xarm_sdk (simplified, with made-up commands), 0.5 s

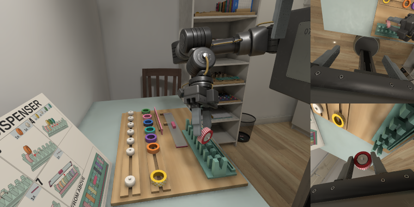R 462 35 142, 10 56 -82, -72 -53 -45, 43. L 365 175 391, 0 0 -100, 0 -100 0, 110. Camera 607 422 389, -4 -93 -37, -100 6 -4
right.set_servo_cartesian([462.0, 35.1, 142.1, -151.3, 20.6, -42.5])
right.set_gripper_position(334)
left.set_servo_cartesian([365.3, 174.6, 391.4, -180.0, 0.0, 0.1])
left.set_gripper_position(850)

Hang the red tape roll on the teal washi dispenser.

right.set_servo_cartesian([420.5, 42.8, 107.1, -179.2, 34.6, -84.8])
right.set_gripper_position(233)
left.set_servo_cartesian([365.3, 174.4, 391.2, -180.0, 0.0, 0.1])
